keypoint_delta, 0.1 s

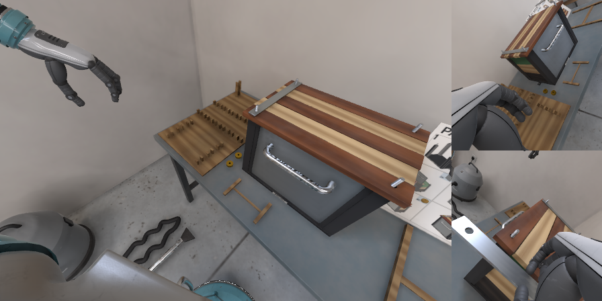R 421 255 141, 0 100 0, -74 0 67, 11, tips 17 29 107, 18 64 108, 6 45 64. L -307 217 358, 0 100 0, -94 0 -34, 60, tips 15 -10 124, 24 -84 125, 7 -84 125. Base. Head 20 49. Camera 557, 0 75 66, 100 0 0

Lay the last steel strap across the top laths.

R487471539493500508509500494t500511495i502490495m500500500 L500500500495500498504500501t500501500i500500500m500500500 E499500
